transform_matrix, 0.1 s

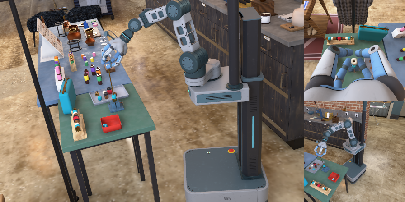R 614 48 286, 71 20 -68, -26 -82 -52, 24, tips 0 -18 155, 15 0 153, 0 25 157, -25 0 157. Base. Camera 173 1872 1013, 10 -87 -47, -99 -5 -12
matrix: 0.657 -0.258 0.708 0.614 -0.541 -0.816 0.205 0.048 0.525 -0.518 -0.675 0.286; gripper: 0.024; thumb: 0.000 -0.018 0.155; index: 0.015 0.000 0.153; middle: 0.000 0.025 0.157; ring: -0.025 0.000 0.157
base: 0.000 0.000 0.000

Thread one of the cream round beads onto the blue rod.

matrix: 0.657 -0.258 0.708 0.614 -0.541 -0.816 0.205 0.048 0.525 -0.518 -0.676 0.261; gripper: 0.009; thumb: 0.000 -0.019 0.154; index: 0.016 0.000 0.153; middle: 0.000 0.013 0.152; ring: -0.014 0.000 0.152
